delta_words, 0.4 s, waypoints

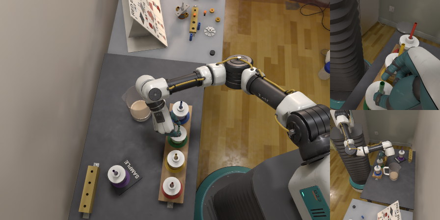R 51 1104 345, 50 87 2, 3 0 -100, 13, tips 15 27 125, 15 67 125, 7 43 72, -10 41 65, -21 39 59. Base. Camera 1275, 0 93 36, 100 0 0

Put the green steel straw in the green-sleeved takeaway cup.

R up 9 tipaway 0 open 18t500488500i500512500m500500502r500499501l500500500 B500500500
